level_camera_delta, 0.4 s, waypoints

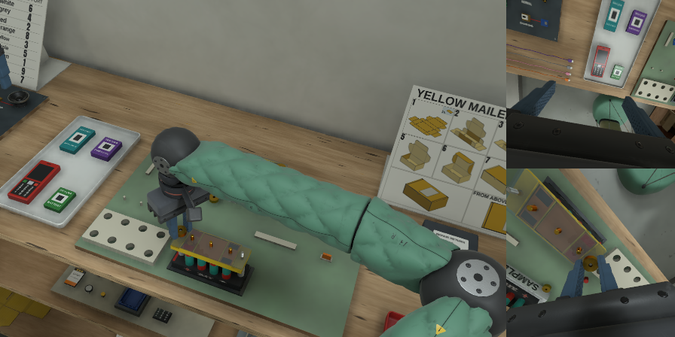R -92 773 623, 0 100 0, -78 0 -63, 23. L -515 577 841, 0 100 0, 94 0 -33, 110. Camera 1689, 5 69 72, 100 -7 0

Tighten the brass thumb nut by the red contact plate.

R500500500500511500515 L500500500
